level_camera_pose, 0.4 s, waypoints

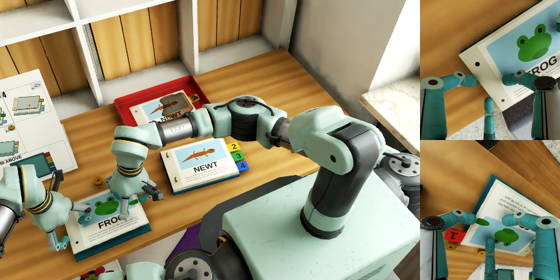R -212 935 542, -16 98 -8, -89 -18 -43, 48, tips 0 -35 134, 26 16 132, -26 15 132. L -349 937 475, 17 98 9, 88 -19 43, 47, tips 0 31 133, 26 -18 133, -27 -18 133. Base. Camera 977, 0 78 63, 100 0 0
R447734386484598492411482457048t500500500i500500500m500500500 L413734369517598509588481543047t500500500i500500500m500500500 B500500500

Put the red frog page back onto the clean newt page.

R447728385483598492412481457033t500508497 L413729369517598509589481542045i501506500m499505499
